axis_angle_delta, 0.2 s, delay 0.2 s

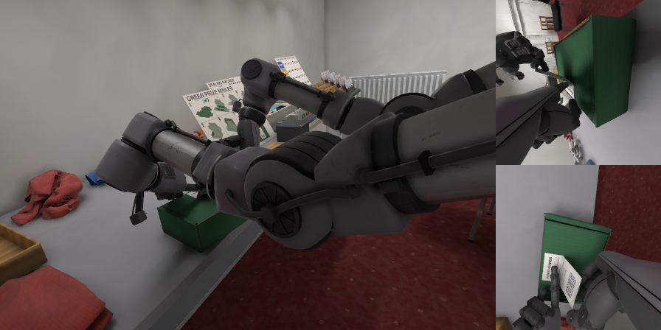R 685 19 916, 34 89 -31, -32 -20 -92, 25, tips 11 17 124, 22 65 128, 5 49 125, -12 43 56, -28 40 50. L 793 108 866, 83 -11 -55, 23 96 15, 0, tips 31 -82 89, 31 -149 89, 5 -40 64, -11 -38 59, -27 -36 54. Base. Camera 219 413 1150, 63 -69 -36, -76 -64 -11

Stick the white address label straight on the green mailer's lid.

right position: -0.1 0.1 0.4; rotation: 0.76 -0.31 0.58 0.4; gripper: 1.0; thumb: 0.0 0.0 0.1; index: -0.1 -1.3 -0.4; middle: 0.0 0.0 0.0; ring: 0.0 0.0 0.0; little: 0.0 -0.1 0.1
left position: 0.1 0.2 -0.6; rotation: 0.87 -0.43 0.24 2.5; thumb: 0.0 0.1 -0.1; index: -0.2 1.5 1.7; middle: 0.0 0.0 0.0; ring: 0.0 0.0 0.0; little: 0.0 0.0 0.0
base: 0.0 0.0 0.0
